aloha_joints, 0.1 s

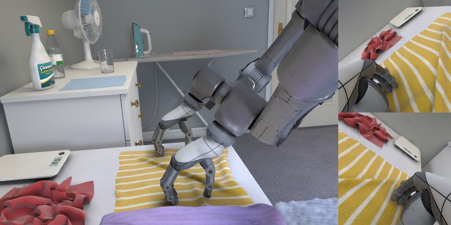R joints 27 30 -51 107 5 -79 64, 637 -135 209, 1 0 -100, 100 -4 1, 58, tips 13 14 134, 25 88 135, 7 88 135, -11 89 131. L joints 72 43 -113 112 16 -65 120, 617 105 209, 2 -1 -100, -100 -1 -2, 59, tips 12 -13 134, 25 -88 135, 7 -88 135, -12 -88 131. Torso joints 717. Base. Camera 677 683 581, -4 -96 -29, -100 6 -6
[1.262, 0.757, -1.967, 1.961, 0.272, -1.136, 2.099, 0.57, 0.012, -0.013, 0.134, 0.025, -0.088, 0.135, 0.007, -0.088, 0.135, -0.012, -0.088, 0.131, 0.473, 0.528, -0.881, 1.870, 0.091, -1.381, 1.112, 0.56, 0.013, 0.014, 0.134, 0.025, 0.088, 0.135, 0.007, 0.088, 0.135, -0.011, 0.089, 0.131, 0.717, 0.000, 0.000, 0.000]

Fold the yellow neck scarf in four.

[1.259, 0.753, -1.969, 1.958, 0.267, -1.142, 2.102, 0.46, 0.013, -0.019, 0.134, 0.025, -0.083, 0.135, 0.007, -0.083, 0.135, -0.012, -0.083, 0.131, 0.468, 0.526, -0.885, 1.864, 0.081, -1.371, 1.116, 0.38, 0.014, 0.019, 0.134, 0.025, 0.083, 0.135, 0.007, 0.083, 0.135, -0.011, 0.084, 0.131, 0.716, 0.000, 0.000, 0.000]
